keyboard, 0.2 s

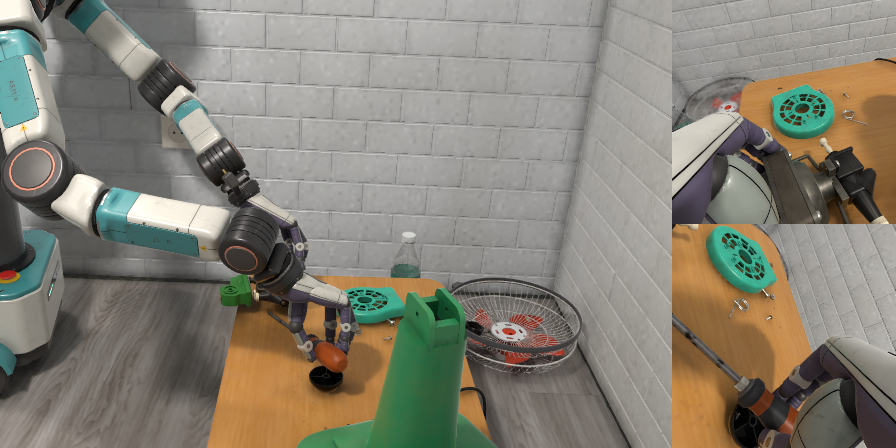R 7 620 901, 16 95 -26, 84 1 54, 23, tips 15 25 121, 22 62 123, 4 65 123, -13 63 119, -27 59 108. L -85 619 1169, 4 88 -47, -97 -7 -22, 72, tips 15 -5 123, 21 -92 122, 4 -92 123, -12 -91 120, -28 -85 106. Camera 951, 2 41 91, 100 -4 0

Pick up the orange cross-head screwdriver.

R> a17 r5 s18 e7 x15 L> x14
